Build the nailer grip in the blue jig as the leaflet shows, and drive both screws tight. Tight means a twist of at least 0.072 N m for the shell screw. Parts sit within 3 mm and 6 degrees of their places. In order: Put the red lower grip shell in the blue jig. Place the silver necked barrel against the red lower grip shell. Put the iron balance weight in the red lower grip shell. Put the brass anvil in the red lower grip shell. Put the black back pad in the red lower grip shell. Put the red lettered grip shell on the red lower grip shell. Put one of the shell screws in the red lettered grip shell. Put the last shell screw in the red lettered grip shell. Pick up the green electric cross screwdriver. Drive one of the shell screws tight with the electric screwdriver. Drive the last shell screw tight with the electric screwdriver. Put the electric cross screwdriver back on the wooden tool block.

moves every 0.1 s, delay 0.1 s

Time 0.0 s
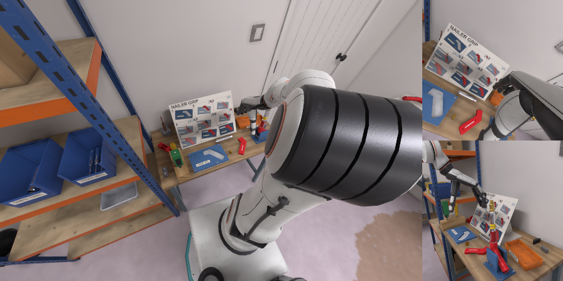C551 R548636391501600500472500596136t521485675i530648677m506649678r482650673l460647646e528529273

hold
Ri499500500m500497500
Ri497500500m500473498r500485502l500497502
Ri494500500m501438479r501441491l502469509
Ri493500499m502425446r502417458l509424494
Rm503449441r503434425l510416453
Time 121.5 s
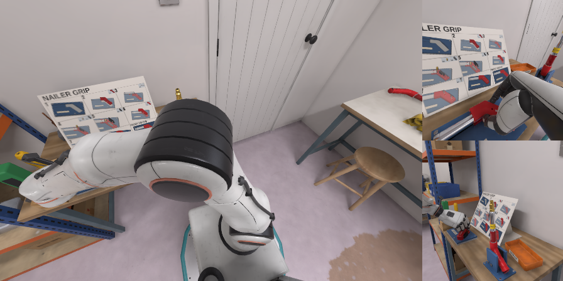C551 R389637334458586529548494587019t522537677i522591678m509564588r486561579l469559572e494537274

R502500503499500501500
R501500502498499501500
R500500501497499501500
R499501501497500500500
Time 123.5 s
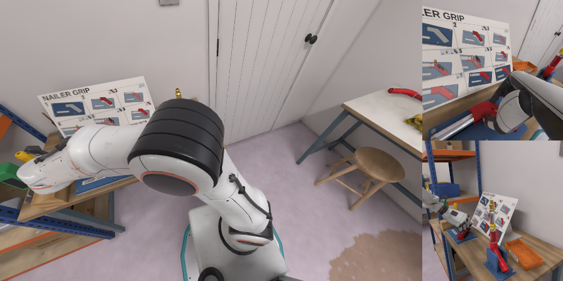C551 R388640336464591521548499588018t522538676i521591678m509564588r486561579l469559572e491539276

hold
hold
R501500500
hold
R502501499
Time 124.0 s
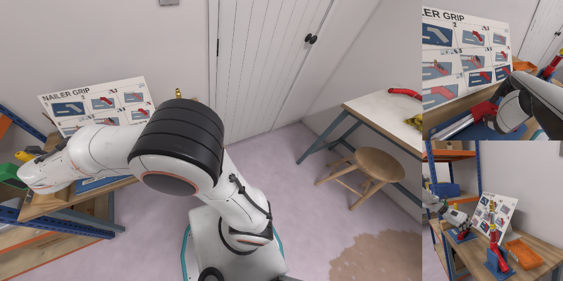C551 R388640336464591521548499588018t522538676i521591678m509564588r486561579l469559572e491539276

hold
hold
R501500499t501519495i503481494
R501501499t500511498i502488497
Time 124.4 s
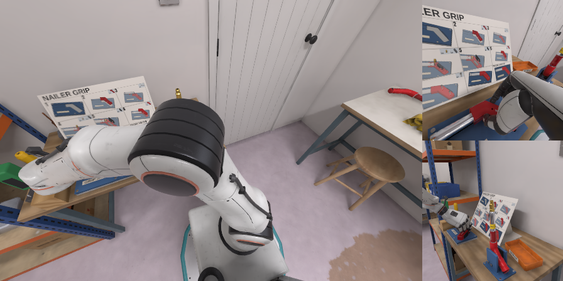C551 R388640335464591521548499588018t522538676i521591678m509564588r486561579l469559572e491538276

R500502500
R500502501
R501502500t501515497i502485496
R501500500t501512497i502488497
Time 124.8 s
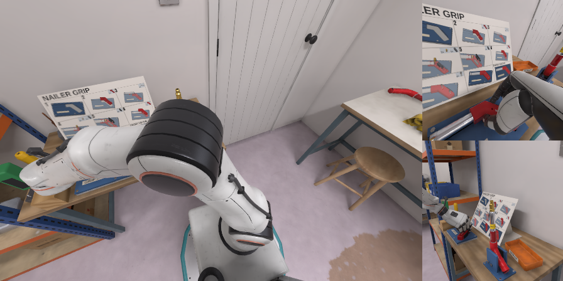C551 R388642335464591521547499588019t522537677i522591678m509564588r486561579l469559572e490539276

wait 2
Rt500506499i500494499
Rt500500501i499500500
Rt500499500i500501500
Rt500499500i500501500
Rt500498500i500502500
Rt500497500i500502500
Rt500493499i500509499m500498506r500498505l501498504
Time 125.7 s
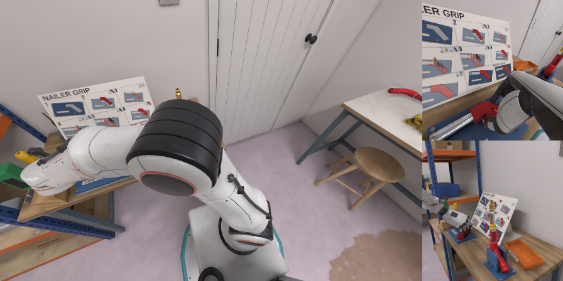C551 R388642335464591521547499588024t522535677i521594679m509564588r486561579l469559572e490539276

Rt500495499m500500506l500498504
Ri500506500m500499508r500497509l501497508
Rm500500509r500499506l500499505
Rm500499508r500500505l501500504
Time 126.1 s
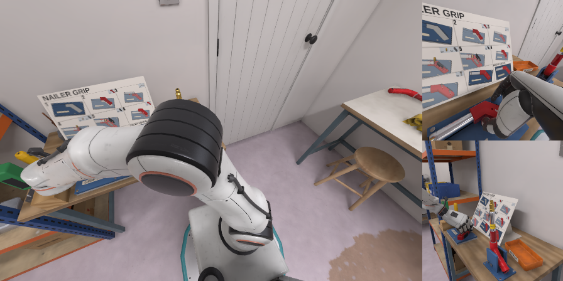C551 R388642335464591521547499588032t522529676i521603678m509563597r486558587l469556579e490539276

Rm500500503r500500503l501500502
Rm500500503r500500503l501500502
Rt500501501r500500503l500500502
Rr500499502l500500502
R501494500m500500502
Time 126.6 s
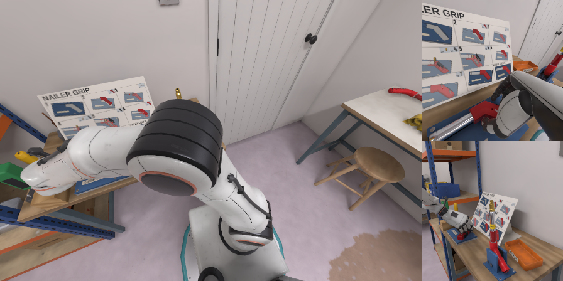C551 R388642335464591521547499588033t522529676i521604678m509562604r486558592l469556583e490539276

R501485500l501499501
R501483500
R501491500
hold
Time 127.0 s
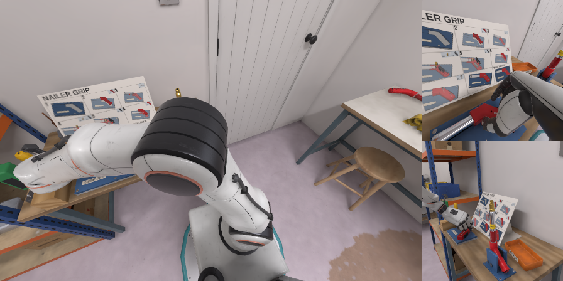C551 R388637335464591521547499588032t522530677i522604678m509562606r486557593l470555584e492538276

R501499500
hold
Rt500498500i500502500
Rt499489502i499513502
Rt499473502i499526502
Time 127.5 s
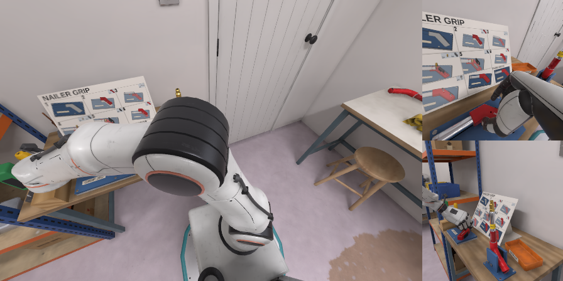C551 R388637335464591521547499588034t522529677i522605679m509562606r486557593l470555584e492538276

Rt500465499i500536498
Rt500468496i501526497
Ri501516496
Rt500492498
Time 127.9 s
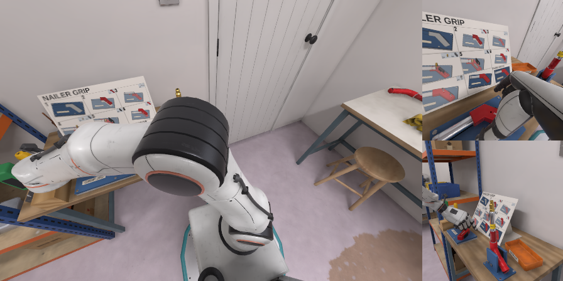C551 R388637335464591521547499588094t521488676i521644678m509562606r486557593l470555584e492538276

Ri500503499
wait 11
R501498499500500499500i500497501
R505490498501497497500t500505501i500487502
R510481495502494496500t500511502i500482502
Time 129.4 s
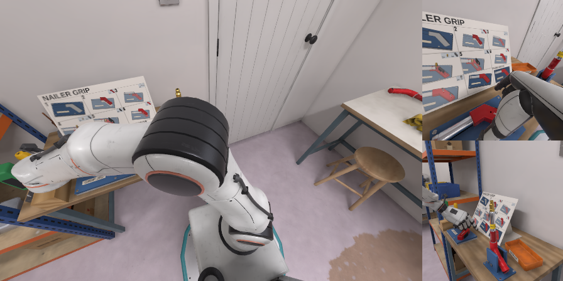C551 R388637335465591521547498588099t521484675i521648676m509562606r486557594l470555584e492538276

R516472493503491494500t500513501i500486500
R519467491503489492500t500512500i500489500
R519464490503488491500t500510500i500489500
R520463490503487491500t500511500i500488500
